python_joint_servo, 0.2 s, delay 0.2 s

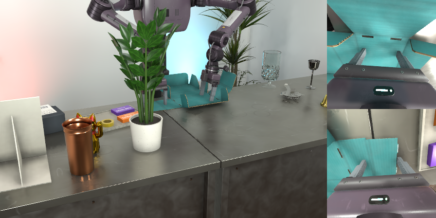R joints 88 42 -120 95 -57 -4 -37, 458 -214 14, 0 3 -100, 0 -100 -3, 91. L joints 84 26 -116 92 -52 -1 65, 458 61 16, 0 -19 -98, 100 1 0, 90. Torso joints 865. Base. Camera 1972 -787 603, -87 35 -36, 38 92 -1
right.servo_j([1.534, 0.729, -2.098, 1.665, -1.000, -0.062, -0.654])
right.gripper.move(0.091)
left.servo_j([1.473, 0.460, -2.018, 1.600, -0.907, -0.022, 1.128])
left.gripper.move(0.090)
torso.move(0.865)
base.move(0.000, 0.000, 0.000)

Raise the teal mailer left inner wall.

right.servo_j([1.551, 0.833, -2.064, 1.718, -0.947, 0.014, -0.712])
right.gripper.move(0.090)
left.servo_j([1.459, 0.460, -2.025, 1.594, -0.891, -0.033, 1.125])
